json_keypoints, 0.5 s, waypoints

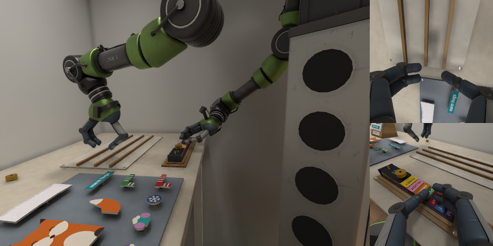R 338 62 33, 24 88 -42, 97 -19 17, 6, tips 0 -13 146, 12 11 147, -12 11 146. L 357 353 57, 16 9 -98, -72 -67 -18, 34, tips 0 26 129, 12 -25 130, -12 -26 130. Base. Camera -231 466 218, 80 -57 -17, -58 -81 -3
{"right": {"points": [308.8, -42.9, 82.8, 325.2, 64.6, 30.5, 350.8, 59.6, 34.9], "thumb": [0.0, -12.5, 145.8], "index": [11.5, 11.0, 146.8], "middle": [-11.5, 11.2, 146.4]}, "left": {"points": [337.6, 342.4, 174.6, 337.2, 335.0, 51.8, 376.7, 371.2, 61.6], "thumb": [0.0, 26.2, 129.2], "index": [11.5, -25.2, 130.5], "middle": [-11.5, -25.6, 130.4]}, "base": [0.0, 0.0, 0.000]}

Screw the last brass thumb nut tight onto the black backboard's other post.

{"right": {"points": [307.0, -42.8, 80.0, 323.3, 64.6, 27.3, 348.4, 59.7, 31.5], "thumb": [0.0, -12.8, 145.8], "index": [11.5, 10.2, 145.9], "middle": [-11.5, 9.1, 146.0]}, "left": {"points": [382.2, 432.5, 175.4, 396.4, 417.3, 54.0, 377.0, 468.6, 57.8], "thumb": [0.0, 26.2, 128.8], "index": [11.5, -25.4, 130.2], "middle": [-11.5, -25.6, 130.5]}, "base": [-0.3, 0.3, -0.001]}
